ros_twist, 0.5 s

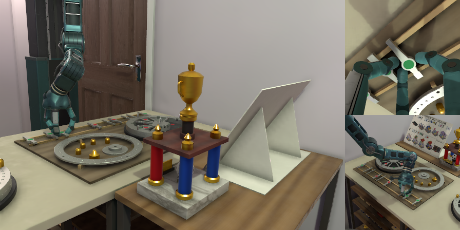R 357 -278 27, 0 0 -100, 94 33 0, 23, tips 0 -16 152, 28 16 153, -10 6 152. Base. Camera 1260 -828 353, -56 79 -24, 81 59 5

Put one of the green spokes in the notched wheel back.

twist: {linear: {x: 0.000, y: 0.000, z: 0.000}, angular: {x: 0.00, y: 0.00, z: 0.00}}
gripper: {position: 0.016}
thumb: {thumb_x: 0.000, thumb_y: 0.008, thumb_z: 0.000}
index: {index_x: -0.014, index_y: -0.007, index_z: 0.000}
middle: {middle_x: 0.000, middle_y: 0.000, middle_z: 0.000}
cmd_vel: {linear: {x: 0.000, y: 0.000}, angular: {z: 0.000}}
